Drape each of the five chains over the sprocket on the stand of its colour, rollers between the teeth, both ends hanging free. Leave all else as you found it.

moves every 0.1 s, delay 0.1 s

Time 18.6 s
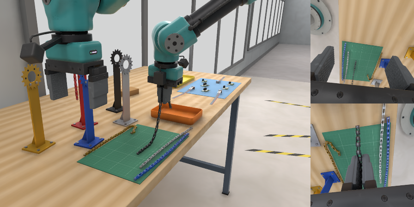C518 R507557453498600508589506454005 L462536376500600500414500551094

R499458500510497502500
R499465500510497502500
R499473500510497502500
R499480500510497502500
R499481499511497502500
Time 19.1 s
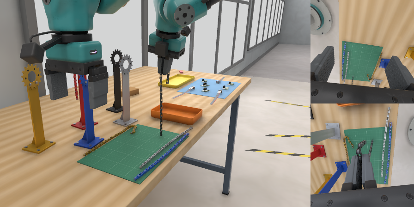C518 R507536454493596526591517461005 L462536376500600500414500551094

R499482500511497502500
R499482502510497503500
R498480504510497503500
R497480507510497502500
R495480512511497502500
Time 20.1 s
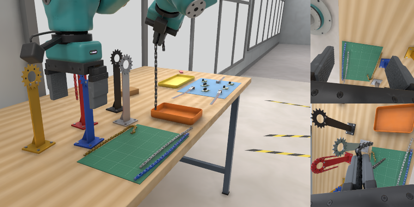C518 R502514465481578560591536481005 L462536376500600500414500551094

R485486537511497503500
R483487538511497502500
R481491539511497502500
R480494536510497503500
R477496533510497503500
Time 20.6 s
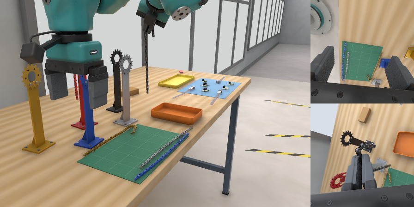C518 R493506485475563574591542494005 L462536376500600500414500551094

R474498529511496503500
R472500523511496503500
R470500518510497503500
R468500514510497502500
R468499510510497502500
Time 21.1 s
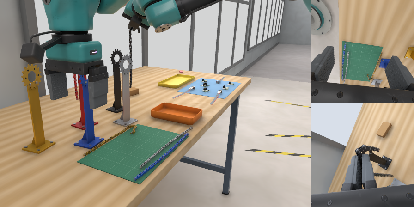C518 R479505500468547583588546508005 L462536376500600500414500551094

R470499505508498502500
R473500503506498502500
R477500501505498501500
R481500500503499501500
R486500499
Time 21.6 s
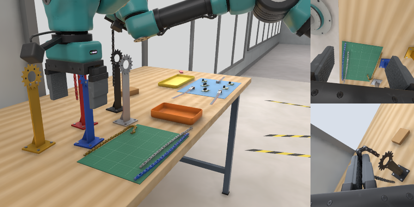C518 R464504504464534587587547518005 L462536376500600500414500551094

R491500500
R494499500
R496500499
hold
hold
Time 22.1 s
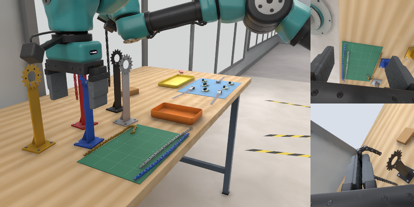C518 R459504503463533587586547519005 L462536376500600500414500551094

hold
R500500501500501500500
R500500502
R500500502
R500500503
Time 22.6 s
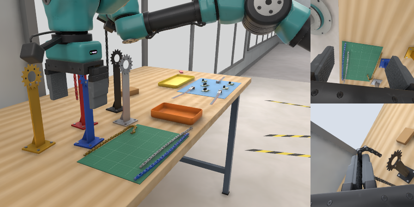C518 R459504504464533587586547518005 L462536376500600500414500551094

R500501505
R501501507
R501501507
R500501507
R500501507
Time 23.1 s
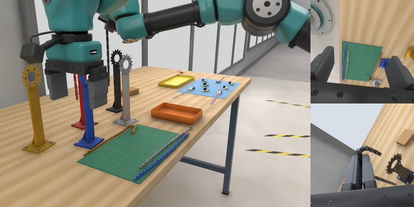C518 R459504507464533587586547518005 L462536376500600500414500551094

R501501507
R500501505
R500501504
R500500503
R501499503
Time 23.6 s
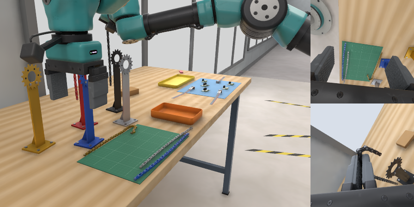C518 R459505510464533587587547518005 L462536376500600500414500551094

R502500503
R504500505
R506500508
R507500509
R508502510
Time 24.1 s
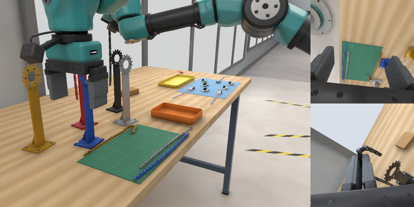C518 R461505512464533587586547518005 L462536376500600500414500551094

R509503512
R511505515496500502500
R512508516492501505500
R514512518489502507500
R515517519486501509500
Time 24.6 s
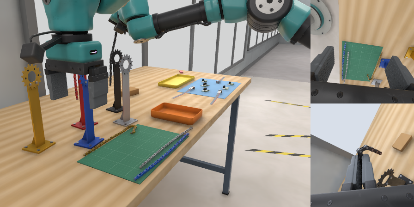C518 R466507520463537586585551515005 L462536376500600500414500551094

R514520517485501510500
R513524516483502510500
R510527512481501511500
R508529510480501512500
R504526505481501511500
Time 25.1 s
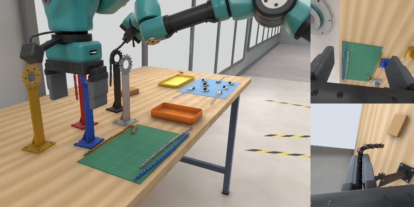C518 R473520529457553573573568494005 L462536376500600500414500551094

R501523501483501510500
R500517499486501508500
R500511499490500506500
R500506499494500503500
hold
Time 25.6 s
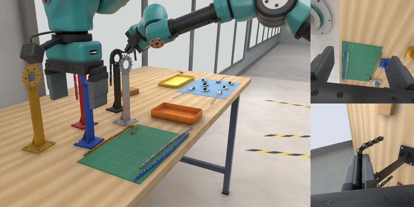C518 R474531529447563557560575472005 L462536376500600500414500551094

hold
hold
hold
hold
hold
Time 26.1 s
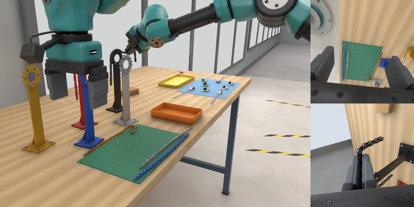C518 R474531529446564555559575471005 L462536376500600500414500551094

hold
R500500500500500500520 L500500500500500500497
L502500501500500500479
R502500502496500500500 L507502506
R504500503492501499500 L513504512500500500464
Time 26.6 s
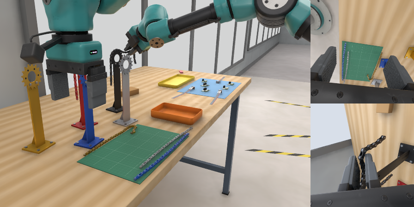C518 R474531529446564556559575471018 L462536376500600500414500551083

R506500504489501498500 L521512522
R507500503487501498500 L529520532500500500464
R509500503489501498500 L533528537
R513500502490501497500 L535533539500500500479
R525502502492500494500 L536537541
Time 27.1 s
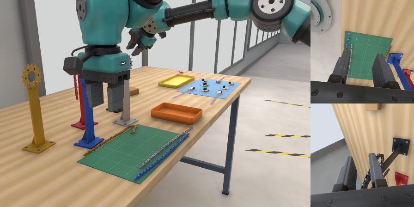C518 R477531531449575542560567456025 L475544390500600500414500551038

R539502501493499491503 L536538541
R553503501492498488500 L535537541
R562504501490498486518 L535536540
R568504501490498485500 L533536538
R568504500490498485536 L528534533
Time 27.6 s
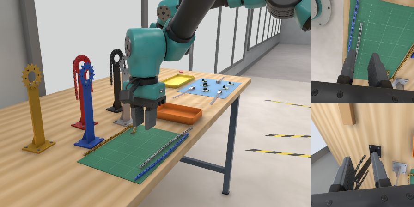C518 R501533531462588528571547448037 L495565413500600499414500551026

R567503500490498485500 L520528523
R567503501490498485536 L512520514
R567503500490498485500 L505511506
R566503499490498486521 L502506502
R555502497492498488500
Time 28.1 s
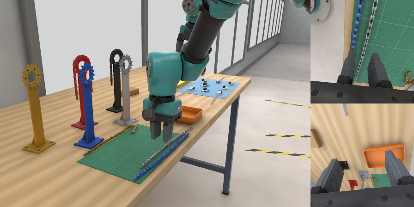C518 R538535531487599509582516446082 L505578424500600500414500551026

R544502495495499491500
R528501495497500495500
R514500497
R505500498
hold
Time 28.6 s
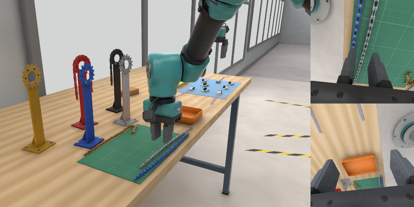C518 R558536529499600500584501446094 L505579424500600500414500551026

hold
hold
hold
hold
L498506502500501500496
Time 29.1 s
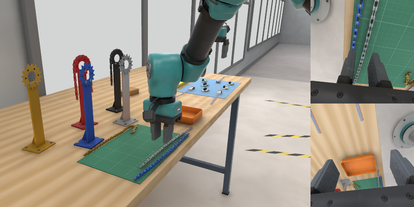C518 R558536528500600500584500446094 L505579424500600500414500551026

L496512503
L496516503
L497517503
L498516502
L500513501
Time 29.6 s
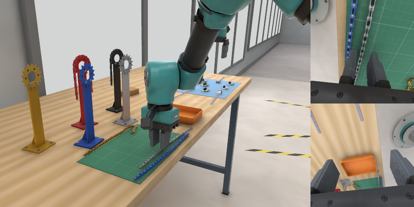C518 R558536528500600500584500446094 L503585425500600500414500552022

L501509500
L500506500
hold
hold
L500502500500500500479
hold
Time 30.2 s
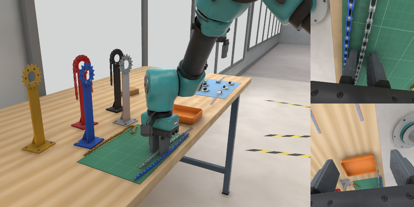C518 R558536528500600500584500446094 L503589425500600500415500552021

hold
hold
hold
hold
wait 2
L500493500
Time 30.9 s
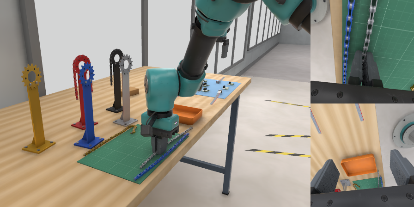C518 R558536528500600500584500446094 L503589425500600500415500552006

L499482500
L499467500500501501500
L500456500500501502500
L500450500499501504500
L499450500499502505500
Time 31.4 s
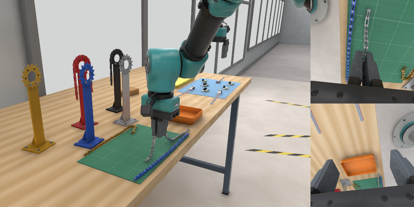C518 R558536528500600500584500446094 L503573425498600500415498553006

L500450501499502506500
L499451501499502508500
L500455501500503509500
L499460500500503509500
L499469500499503509500
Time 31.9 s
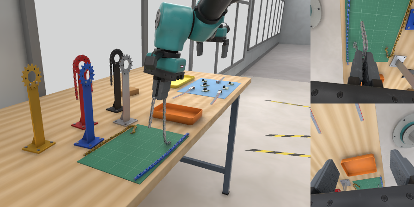C518 R558536528500600500584500446094 L503547425483599500419486557006

L499476501499503509500
L500480501499503509500
L500483501499503509500
L499484502500503509500
L499483503500503509500
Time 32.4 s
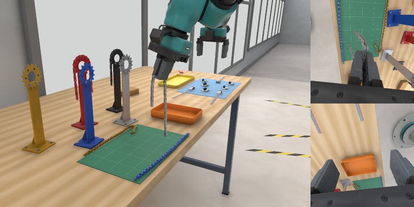C518 R558536528500600500584500446094 L502535426467594499426474561006

L498482505499503510500
L497481508499503510500
L496480513500503509500
L494480517500502509500
L491481523499502509500
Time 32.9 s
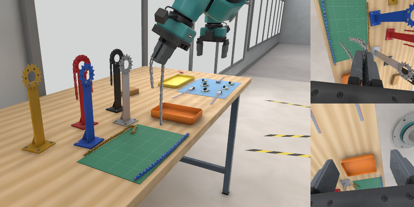C518 R558536528500600500584500446094 L501524431450587501435462566006

L490482528499503509500
L488483534499503509500
L487484538500503510500
L485486542500503510500
L484488544500503510500
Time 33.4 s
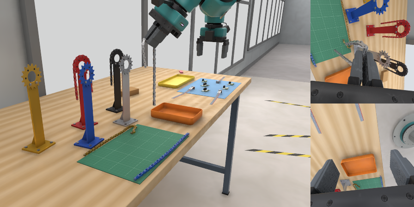C518 R558536528500600500584500446094 L494514449436577503446453569006

L484492545499503510500
L485495545499504510500
L486497542500504509500
L486499540500503509500
L488500536500502508500
